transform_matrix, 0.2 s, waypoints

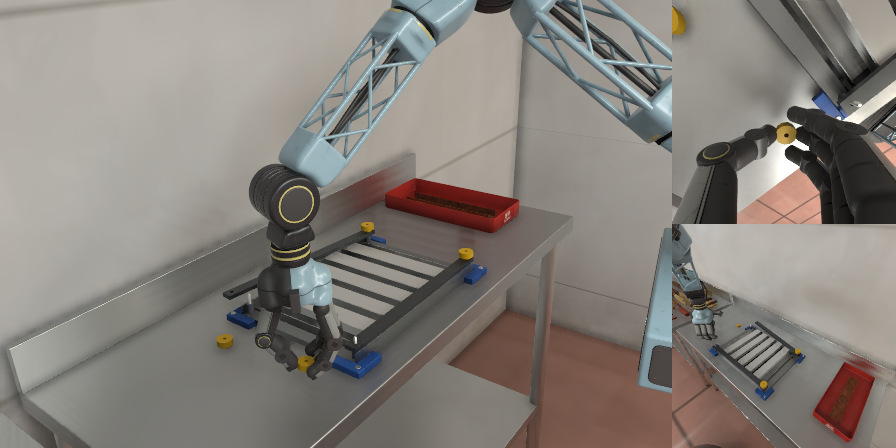R 654 268 54, -3 -2 -100, -84 -53 3, 22, tips 0 -21 175, 30 12 176, 0 25 180, -30 13 176. Camera 169 1003 665, 45 -80 -40, -88 -47 -5
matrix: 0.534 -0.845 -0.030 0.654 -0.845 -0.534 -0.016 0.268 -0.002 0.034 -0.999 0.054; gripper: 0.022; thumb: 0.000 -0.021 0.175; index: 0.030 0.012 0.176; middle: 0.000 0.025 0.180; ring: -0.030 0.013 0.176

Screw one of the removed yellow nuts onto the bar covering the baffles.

matrix: 0.592 -0.805 -0.029 0.606 -0.806 -0.592 -0.018 0.240 -0.002 0.034 -0.999 0.093; gripper: 0.008; thumb: 0.000 -0.011 0.171; middle: 0.000 0.008 0.174
